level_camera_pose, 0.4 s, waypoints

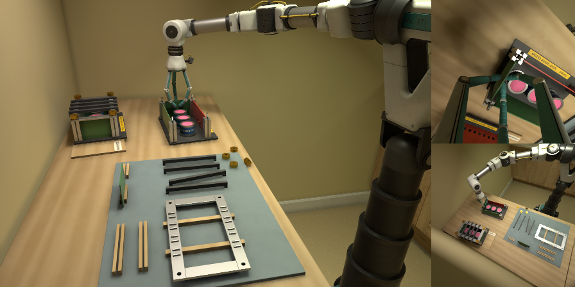R -156 453 1285, -1 100 -2, 31 -1 -95, 12, tips 0 -13 199, 10 7 199, -11 7 200. Base. Camera 521, 0 44 90, 100 -1 0
R461613571499600498531499405012t500500500i500500500m500500500 B500500500

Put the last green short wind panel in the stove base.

R461609571499600498531499405014t500499501i503500500m498501500
